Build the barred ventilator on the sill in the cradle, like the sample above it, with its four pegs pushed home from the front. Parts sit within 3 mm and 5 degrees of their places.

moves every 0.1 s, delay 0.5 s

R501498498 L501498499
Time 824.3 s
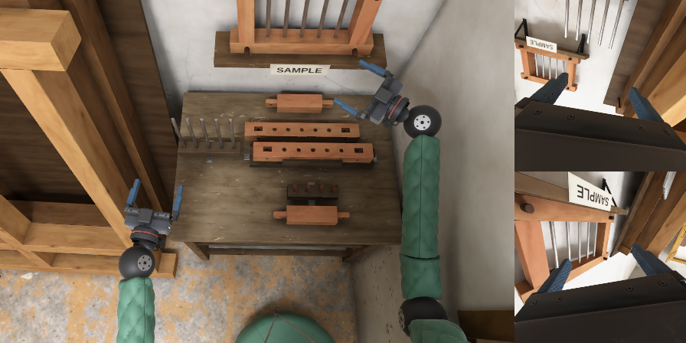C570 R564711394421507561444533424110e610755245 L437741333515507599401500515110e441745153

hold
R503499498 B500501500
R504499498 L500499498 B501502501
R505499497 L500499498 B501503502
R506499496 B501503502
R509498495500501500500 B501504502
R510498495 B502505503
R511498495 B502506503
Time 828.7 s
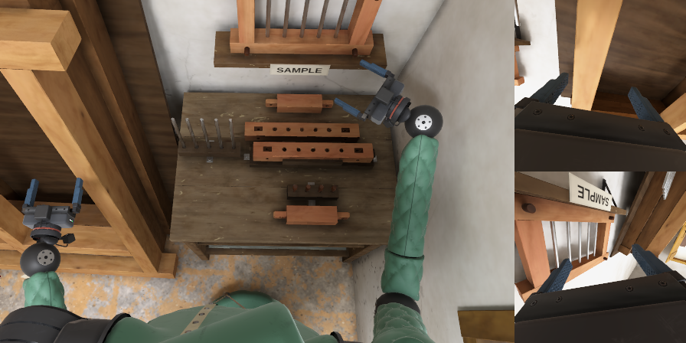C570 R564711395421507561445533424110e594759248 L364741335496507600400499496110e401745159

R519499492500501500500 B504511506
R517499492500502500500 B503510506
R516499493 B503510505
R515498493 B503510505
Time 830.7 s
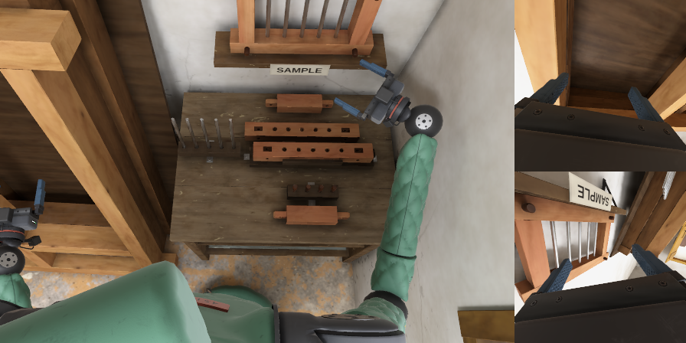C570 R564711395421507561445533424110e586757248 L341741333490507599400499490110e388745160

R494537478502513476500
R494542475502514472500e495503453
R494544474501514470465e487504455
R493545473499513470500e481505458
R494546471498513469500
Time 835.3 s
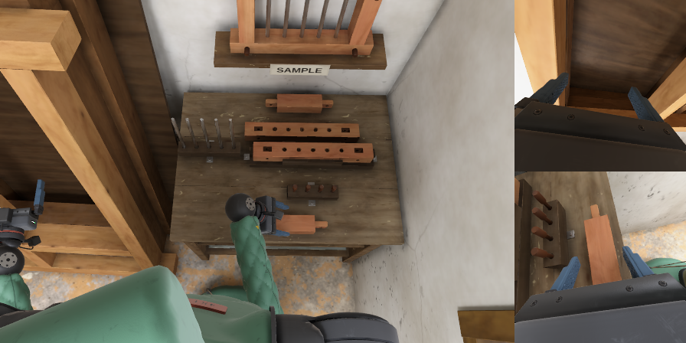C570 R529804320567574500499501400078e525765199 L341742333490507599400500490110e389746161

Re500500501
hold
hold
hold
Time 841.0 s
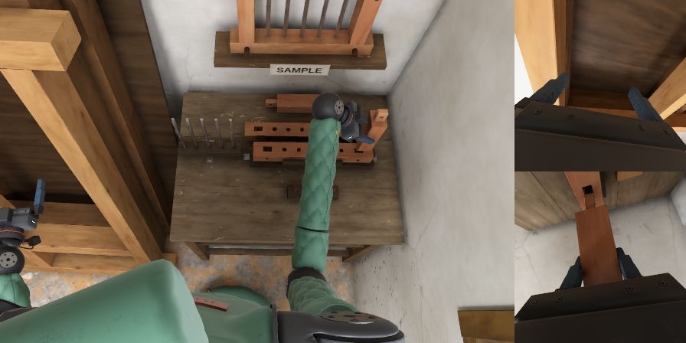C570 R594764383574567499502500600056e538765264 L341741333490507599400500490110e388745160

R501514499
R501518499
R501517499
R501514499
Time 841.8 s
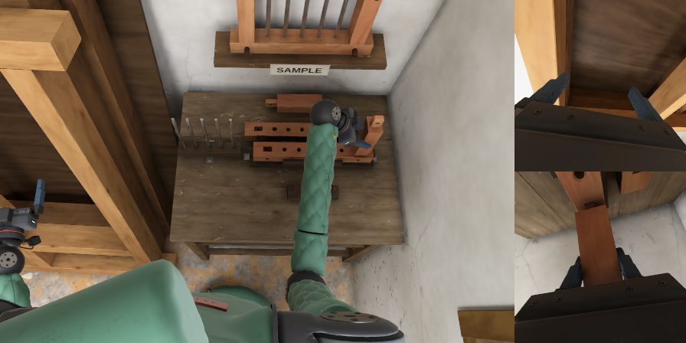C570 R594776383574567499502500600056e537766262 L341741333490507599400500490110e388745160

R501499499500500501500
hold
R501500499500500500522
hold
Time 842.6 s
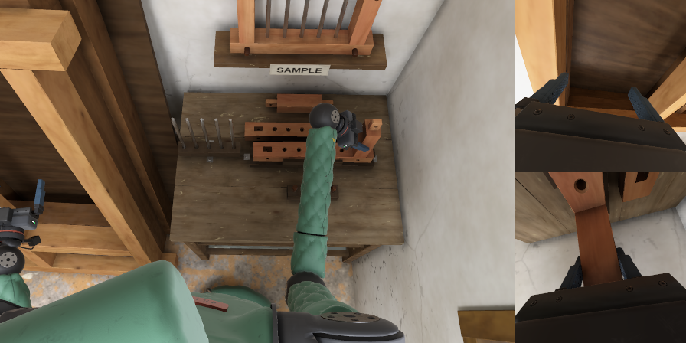C570 R594779383574567499502500600056e537766261 L341741333490507599400500490110e388745160

hold
hold
hold
R496491499
R490484499
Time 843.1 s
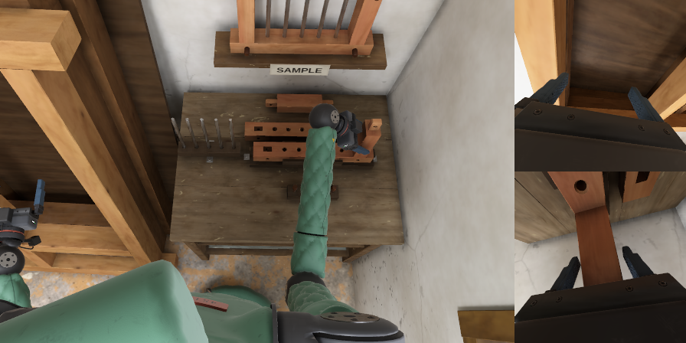C570 R594779383574567499502500600078e537766261 L341741333490507599400500490110e388745160

R483482501500499500500
R475483504501497500500
R465491511502494498500
R459501517503493497500e483499503
R462514523503493498500
R467525528502494499500
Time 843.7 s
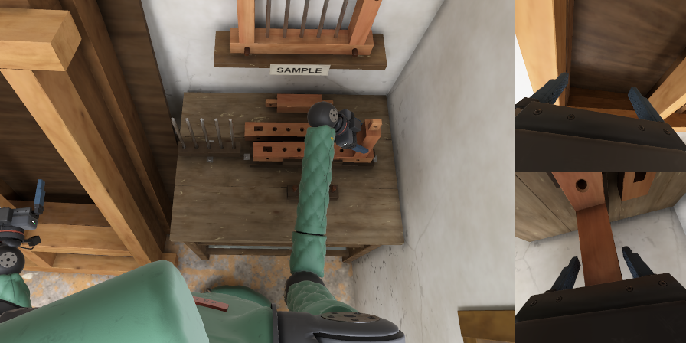C570 R591775383574567499501500600078e535766262 L341741333490507599400500490110e388745160

R475533530501497499500
R481535531
R483535534
R483531535
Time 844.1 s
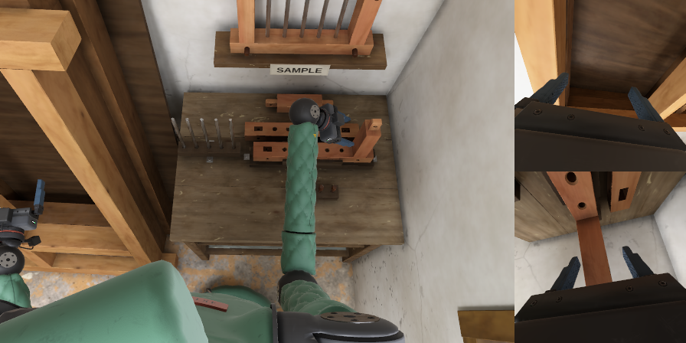C570 R575773389576565508493497600078e529765263 L341741333490507599400500490110e388745160

R480525538500502501500
R479517540499504502500
R476509542498505503500
R474503541498505503500
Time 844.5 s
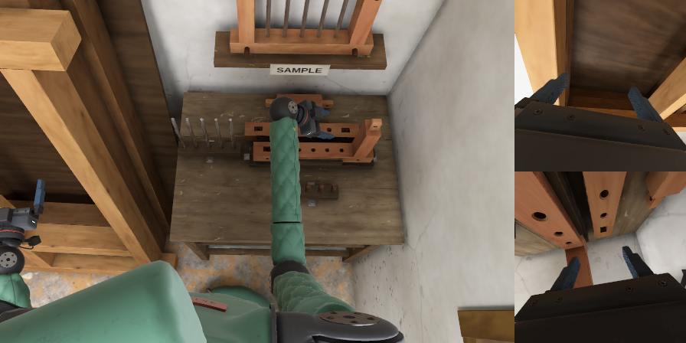C570 R564788404577563511489496599078e526762274 L341741333490507599400500490110e389745160

R476498536499505502500
R483497528499505502500
R491501517499503502500
R498504508
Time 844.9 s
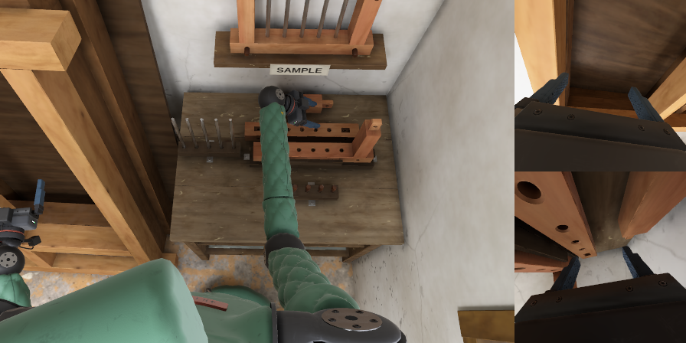C570 R556798421576564507494497600078e521752295 L341741333490507599400500490110e389745160

R503506501
R504505499
R503503499
R501501499
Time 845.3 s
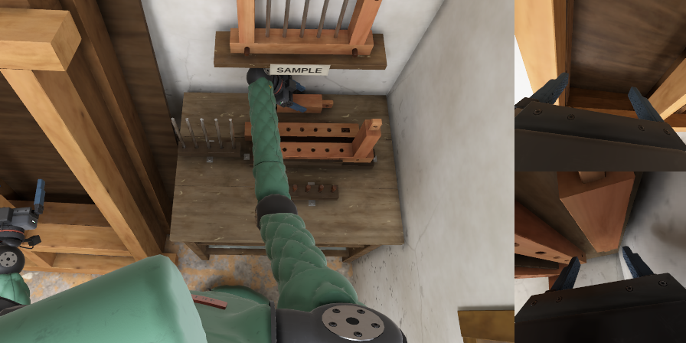C570 R546799437575566499501500600078e517740314 L341742334490507599400500490110e389744160

hold
hold
hold
R501498499
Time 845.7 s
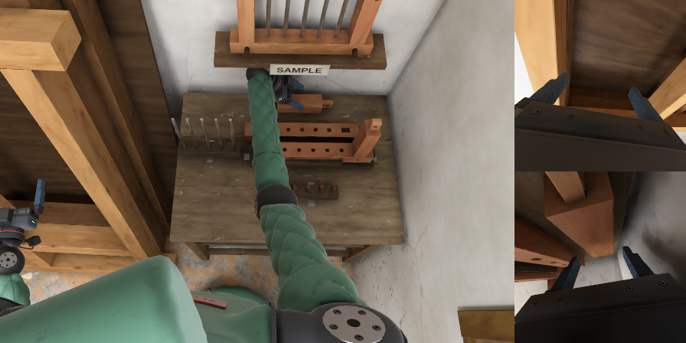C570 R547802438575566499502500600078e517739315 L341741333490507599400500490110e388744159

hold
R501497499
hold
hold
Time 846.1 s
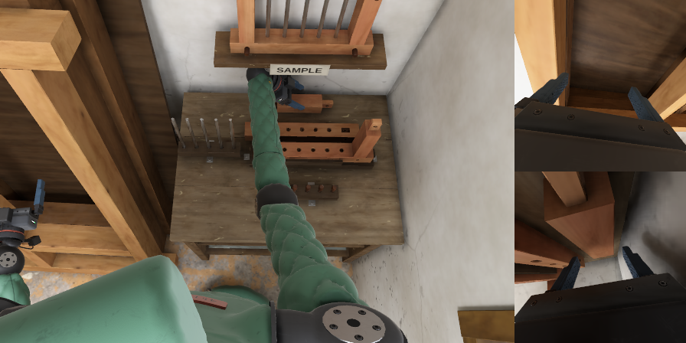C570 R547802438575567499501500600078e517739315 L341741333490507599400500490110e388744160

hold
R503503499
R505507498
R506510498500501500500
R505511499
R506511499
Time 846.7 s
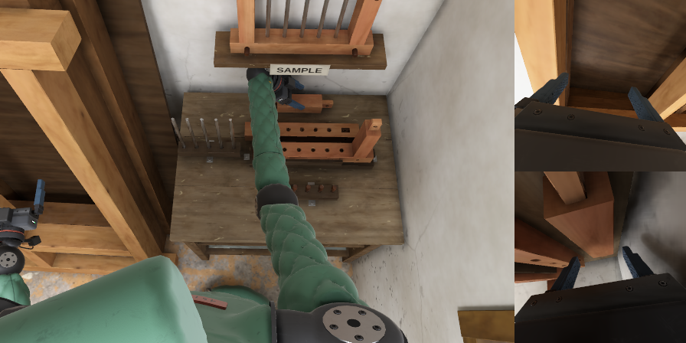C570 R547802438575567499501500600078e517739315 L341741333490507599400500490110e388744160

R506510499
R504507499
R503505498
hold
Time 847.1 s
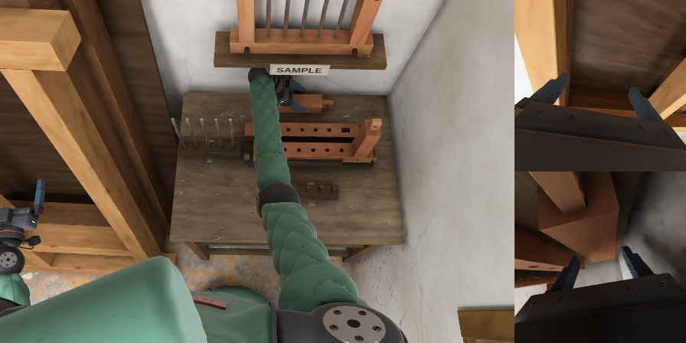C570 R549807438575566498502500600078e519738317 L341741333490507599400500490110e388744160

hold
R501499499500500501460
R501499499500500501460
R501498499500500500460
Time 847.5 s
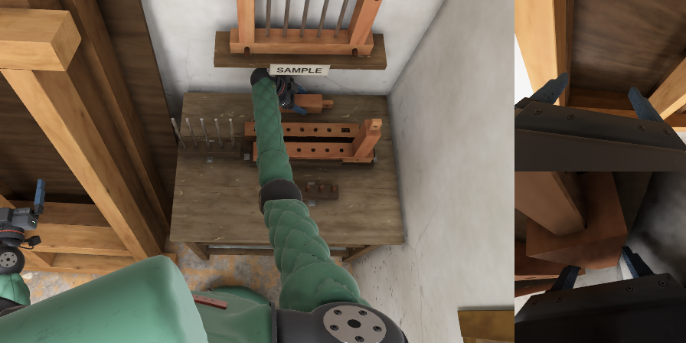C570 R550811438575566498502500600078e520737318 L341741333490507599400500490110e388744159

R501498499500500500460
R501498499500500500490
R501498499500500500490
R501498499500500500490
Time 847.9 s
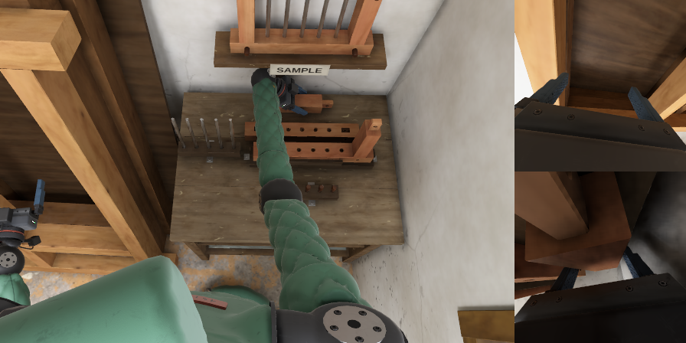C570 R551811438574567498502500600057e520737318 L341741333490507599400500490110e388744159

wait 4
R500490498
R500483498502499500500
R497480495509497501500
R492481490516494502500e493530457
R488482485523491504500
R486482483526490506500
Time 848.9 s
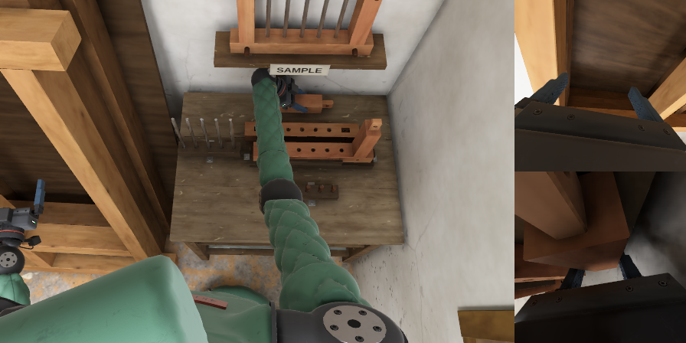C570 R551811438574567498502500600056e520737317 L341741333490507599400500490110e388744159

R485483481527489510500
R485483480526488514500
R484484478524487518500
R484484478520487521500
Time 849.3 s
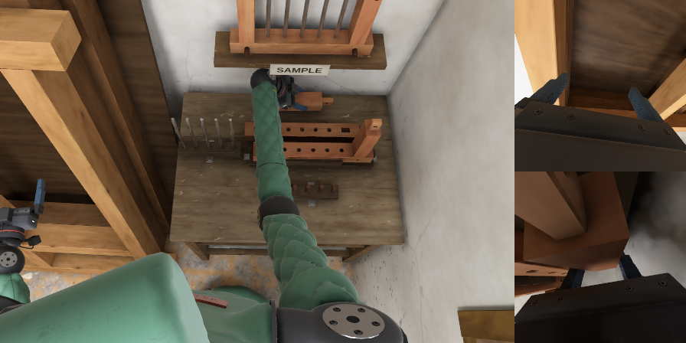C570 R548803435572568515496483598056e517750298 L341741333490507599400500490110e388744159

R485484477515488525500
R486484478511488527500
R486484477507487529500
R486483477502486529500
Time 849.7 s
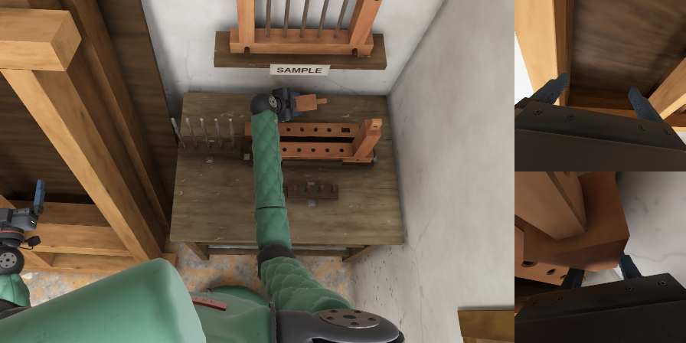C570 R541796427554565553487445582056e519763268 L341741333490507599400500490110e389745160

R486482476498486529500
R486481476495487529500
R486481475490487527500e532498499
R486479473486486525500e525497507
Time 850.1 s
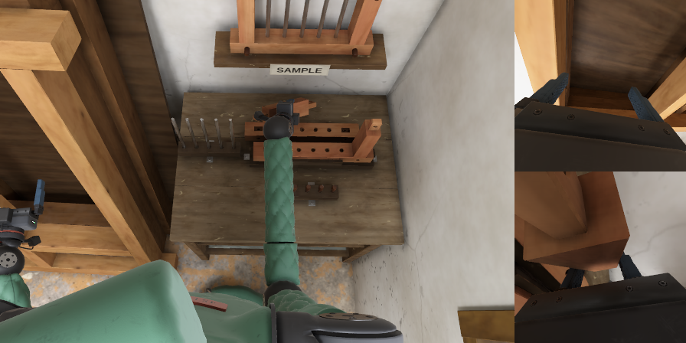C570 R532788416512565575501425566056e528768249 L341741333490507599400500490110e389745160

R486478474482486520500
R486477473478487516500
R487478473475488512500
R488479474474488509500e509494533
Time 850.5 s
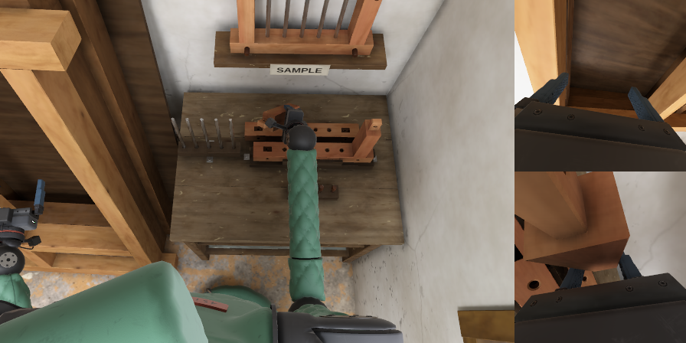C570 R526780405470566568518434573056e544768244 L341741333490507599400500490110e388745160

R490482477475488506500e505493534
R492486481478490504500e514491531
R495493487483493502500e521491523
R498500491489495501500e519493515
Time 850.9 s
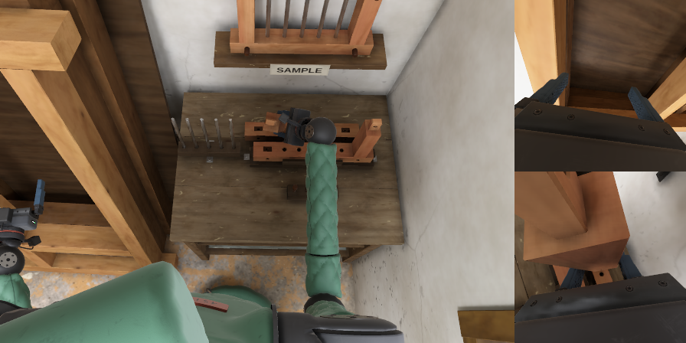C570 R519773395444571543517459589056e552766251 L341741333490507599400500490110e388745160

R500504495494497501500e515495508
R501505498e513497504
R501503500e508498502
Re503499502
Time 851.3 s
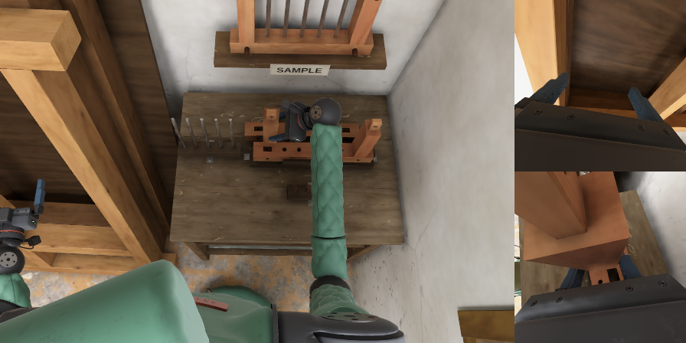C570 R515766386434575509505492600056e557763262 L341741333490507599400500490110e388745160

R501498499
hold
hold
hold
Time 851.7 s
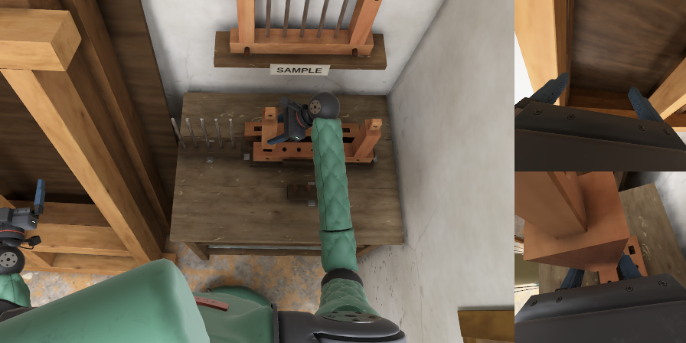C570 R514769384433575501501500600056e563762263 L341741333490507599400500490110e388745160

R500502500500500501500
R500507500
R501508499
R501508499
R501510499
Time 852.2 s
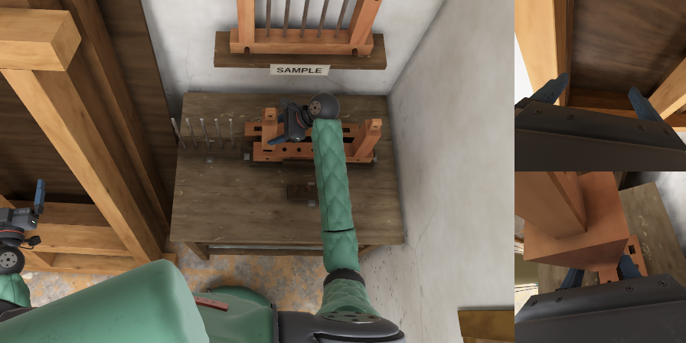C570 R514769384433575501501500600056e563762263 L341741333490507599400500490110e388745160

R501513498
R500517498
R500517499
R501513499
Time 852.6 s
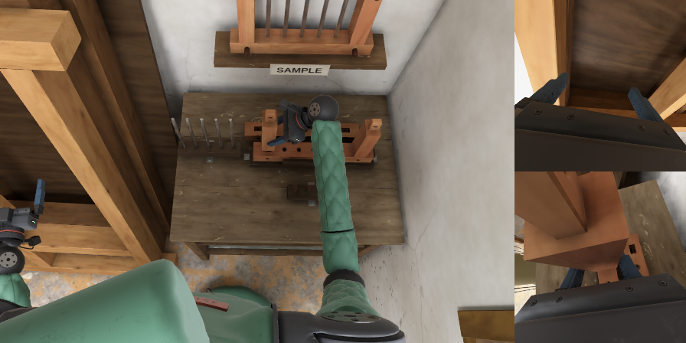C570 R514773384433574501501500600056e563762262 L341741333490507599400500490110e388745160

R501509499
hold
hold
R501500499500501500522
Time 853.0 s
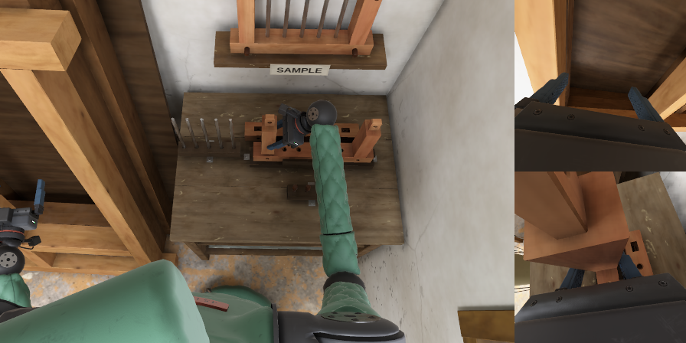C570 R514781384433574501501500600056e563763260 L341741333490507599400500490110e388745160

hold
hold
hold
hold
R500498499
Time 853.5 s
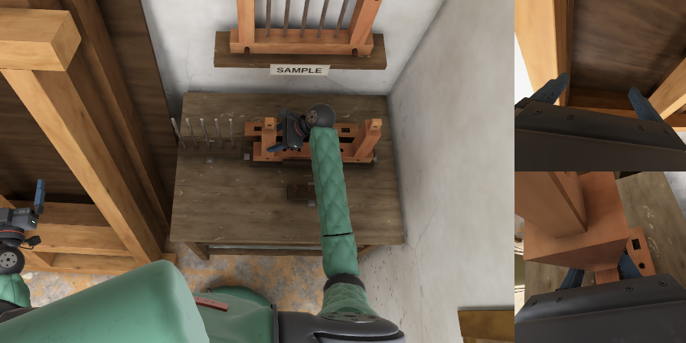C570 R514783384433574501502500600056e563763260 L341741333490507599400500490110e388745160

hold
hold
hold
hold
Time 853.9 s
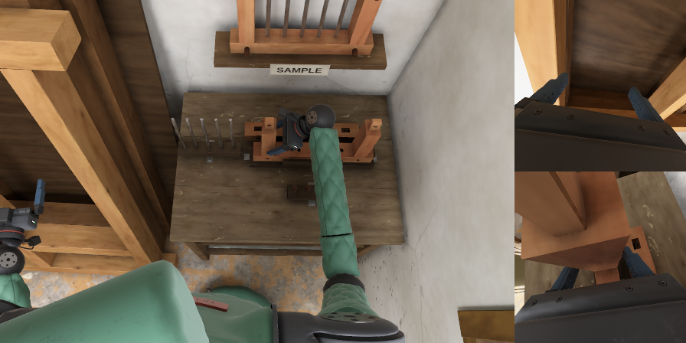C570 R514784384433574501502500600078e563763260 L341741333490507599400500490110e388745160

hold
hold
R500499499
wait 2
R501499499
R502498499e496500503
R505491499
R509485500
R516482501503501500500
R521484502507503501493
R524495507512505500500
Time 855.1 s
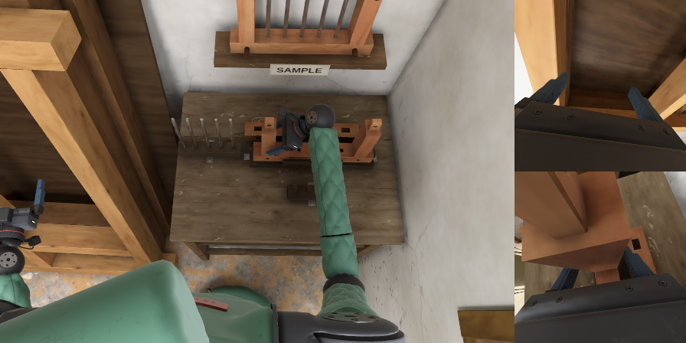C570 R514784384433574501502500600078e562763260 L341741333490507599400500490110e388745160

R524507515514507499500
R518519524510505498500e497501501
R511526531504502496500e495497520
R513529533496499494500e503490538
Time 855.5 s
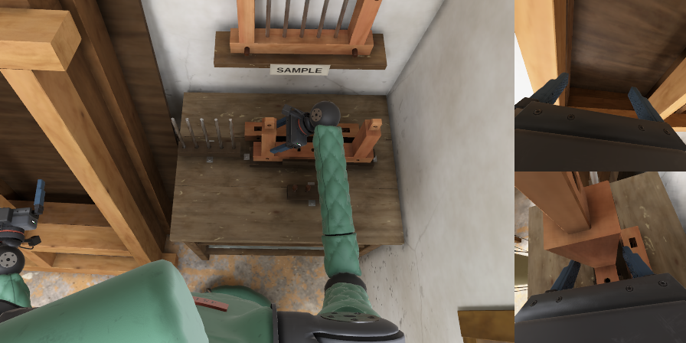C570 R519778385433574505503497600078e565762258 L341741333490507599400500490110e388745160

R521530533490496493500e510484549
R525526526488495494500
R523521518489496495500
R515517509493497497500
